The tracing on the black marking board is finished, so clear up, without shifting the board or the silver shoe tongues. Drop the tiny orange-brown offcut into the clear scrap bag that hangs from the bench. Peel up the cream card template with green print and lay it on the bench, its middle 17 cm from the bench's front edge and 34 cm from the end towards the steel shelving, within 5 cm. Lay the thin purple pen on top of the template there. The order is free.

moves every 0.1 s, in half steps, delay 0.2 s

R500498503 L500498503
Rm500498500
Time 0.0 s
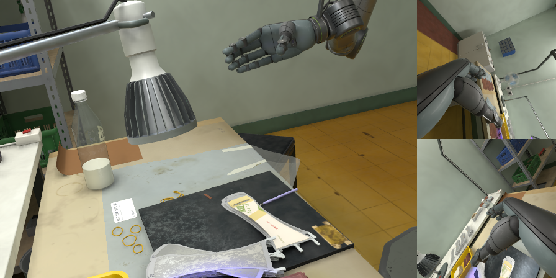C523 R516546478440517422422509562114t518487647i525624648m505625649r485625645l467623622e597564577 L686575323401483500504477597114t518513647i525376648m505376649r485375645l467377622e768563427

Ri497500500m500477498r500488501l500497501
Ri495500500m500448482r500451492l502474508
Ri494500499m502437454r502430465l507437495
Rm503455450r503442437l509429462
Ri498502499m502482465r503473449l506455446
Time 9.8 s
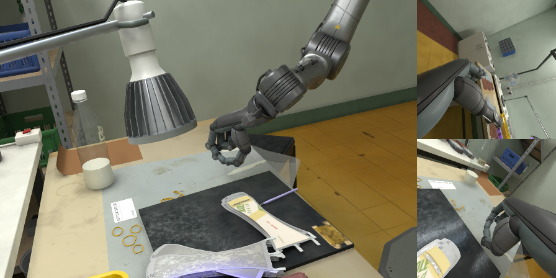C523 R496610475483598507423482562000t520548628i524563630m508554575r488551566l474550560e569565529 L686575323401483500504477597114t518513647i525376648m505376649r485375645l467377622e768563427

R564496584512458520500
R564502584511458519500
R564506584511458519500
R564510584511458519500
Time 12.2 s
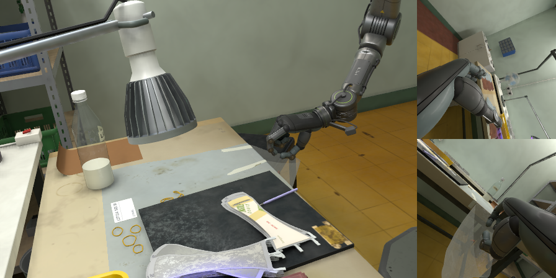C523 R530632520441581494423442474006t520539628i521573629m508552585r488548575l474547567e627561589 L686575323401483500504477597114t518513647i525376648m505376649r485375645l467377622e768563427

Rt500501500m500500502l501500502
Rm500499502
Rl500500501
hold
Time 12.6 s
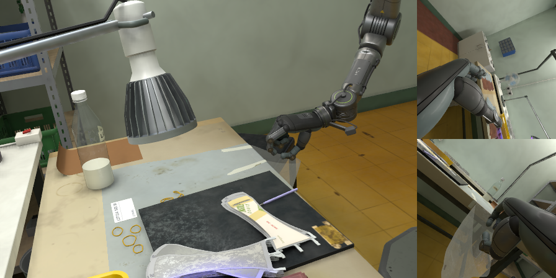C523 R530632520441581494423442474007t520538628i521573629m508552587r488548578l475546570e627561589 L686575323401483500504477597114t518513647i525376648m505376649r485375645l467377622e768563427

hold
hold
hold
hold
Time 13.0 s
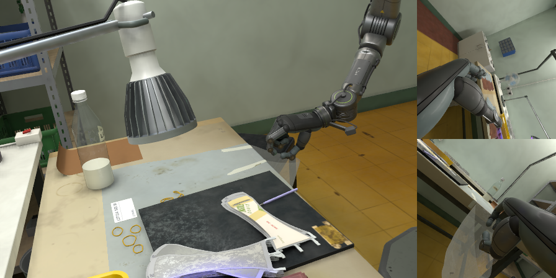C523 R530632520441581494423442474006t521539628i521573629m508551589r488548579l475546571e627561589 L686575323401483500504477597114t518513647i525376648m505376649r485375645l467377622e768563427

hold
hold
hold
R500476503
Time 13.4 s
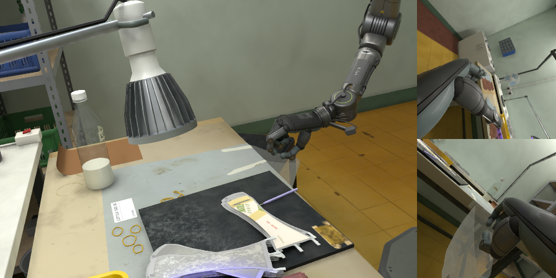C523 R530632520441581494423442474006t521539628i521573629m508551589r488548579l475546571e627561589 L686575323401483500504477597114t518513647i525376648m505376649r485375645l467377622e768563427

R500452500
R498424493
R496412479501500498500t500497500i500502500
R489414453508500496500t500494500i499506500
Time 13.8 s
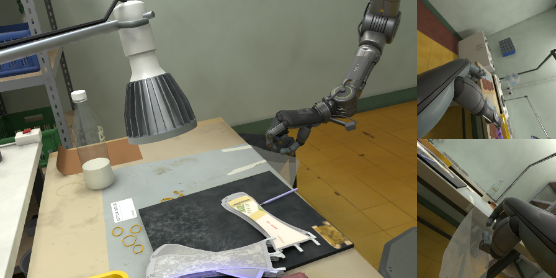C523 R530627520441581494423442474006t521539628i521573629m508551589r488548579l475546571e628560590 L686575323401483500504477597114t518513647i525376648m505376649r485375645l467377622e768563427

R481426427516500492500t500490502i499509500
R476442402523498490500t499493501
R474454388524498489500
R473462379526498487500t500499499
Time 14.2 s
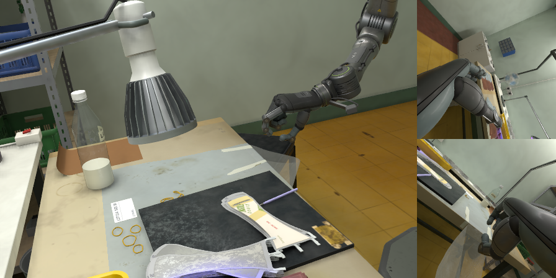C523 R528613511444583498421446471017t520531629i520581629m508551589r488548579l475546571e625560591 L686575323401483500504477597114t518513647i525376648m505376649r485375645l467377622e768563427

R473466377526500487500
R471472375527500488500
R472478374526498487500
R471486372526498487500
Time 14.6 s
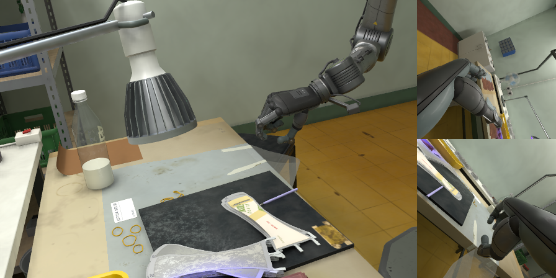C523 R523607490450586511418457463020t520529628i520583629m508551589r488548579l475546571e615569573 L686575323401483500504477597114t518513647i525376648m505376649r485375645l467377622e768563427

R471490372526498487500
R471498372526500487500
R471504372526500487500
R471512372524500489500
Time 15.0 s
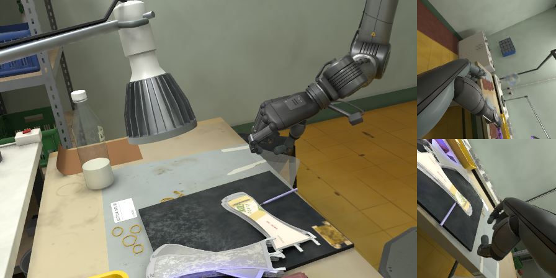C523 R517605466458587527415472456020t520529628i520583629m508551589r488548579l475546571e601575540 L686575323401483500504477597114t518513647i525376648m505376649r485375645l467377622e768563427

R471516375524498489500
R473518379524498489500
R474516385521498489500
R479514407517498491500
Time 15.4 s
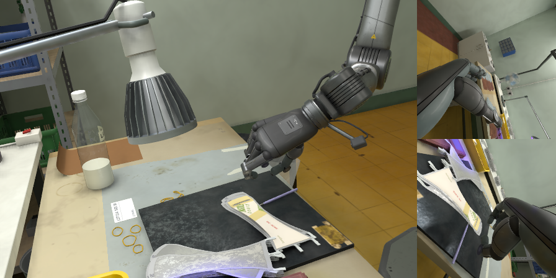C523 R513608447463585538413484453020t520529628i520583629m508551589r488548579l475546571e593573520 L686575323401483500504477597114t518513647i525376648m505376649r485375645l467377622e768563427

R485508432512498494500
R491504463
R497500485501500498500
hold
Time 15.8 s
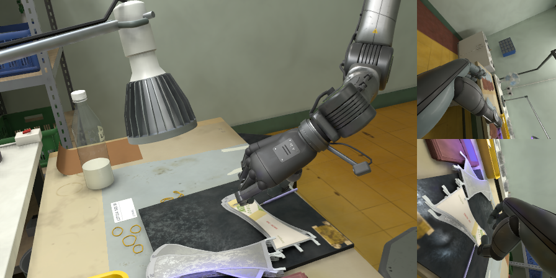C523 R509610431467582548413494451020t520529628i520583629m508551589r488548579l475546571e586567498 L686575323401483500504477597114t518513647i525376648m505376649r485375645l467377622e768563427

R499498502
hold
hold
hold
hold
